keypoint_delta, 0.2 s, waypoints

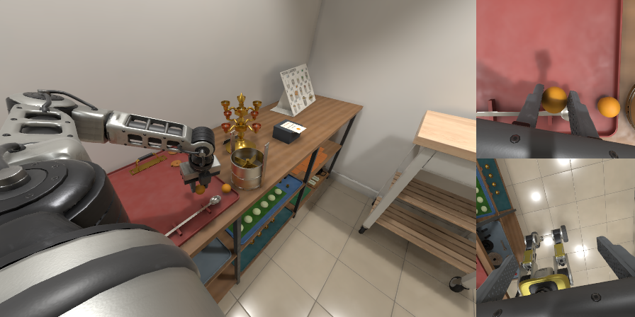R 348 58 32, 0 100 0, 71 0 -71, 110. L -131 436 403, -20 96 17, 86 9 51, 34. Base. Head 45 38. Camera 1312, 0 62 79, 100 0 0

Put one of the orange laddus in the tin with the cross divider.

R500500500 L539465524505500498507501515 B500500500 E500500
